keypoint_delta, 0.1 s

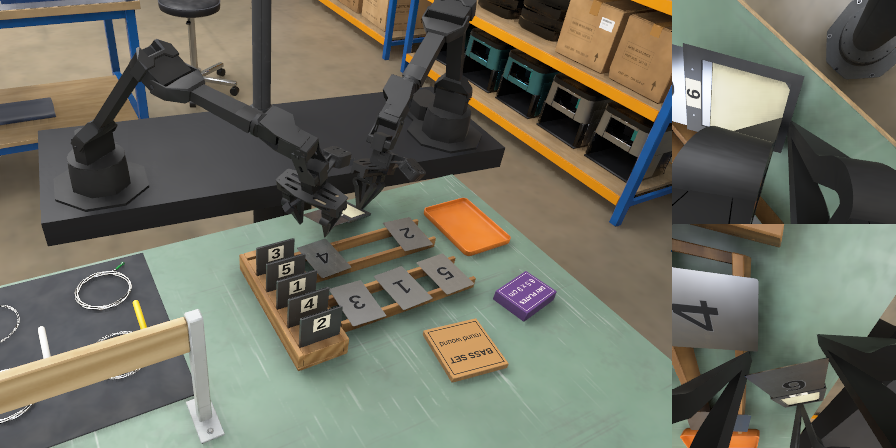R 11 735 947, 12 98 17, -81 0 59, 63. L 118 769 1074, -22 92 -31, 55 38 74, 7. Camera 785, 5 61 79, 100 -8 0

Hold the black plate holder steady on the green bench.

R504501504494499502505500494 L500500500497497494505503505
